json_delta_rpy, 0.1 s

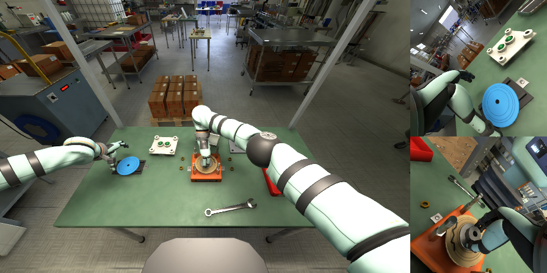R 463 -2 74, 0 -1 -100, -100 -5 0, 30, tips 13 17 104, 16 61 106, 3 59 105. L 470 380 84, -1 0 -100, -100 0 1, 81, tips 12 23 96, 18 -102 96, 4 -103 97. Base. Head 0 42. Camera 117 4 600, 69 0 -73, 0 -100 0

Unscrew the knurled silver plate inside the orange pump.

{"right": {"position": {"x": -0.7, "y": 0.0, "z": 0.1}, "rotation": {"roll": 0.1, "pitch": 0.0, "yaw": -10.5}, "grip": 0.41, "thumb": {"thumb_x": 0.3, "thumb_y": -1.7, "thumb_z": 0.0}, "index": {"index_x": -0.1, "index_y": 1.6, "index_z": 0.0}, "middle": {"middle_x": 0.0, "middle_y": 1.7, "middle_z": 0.1}}}
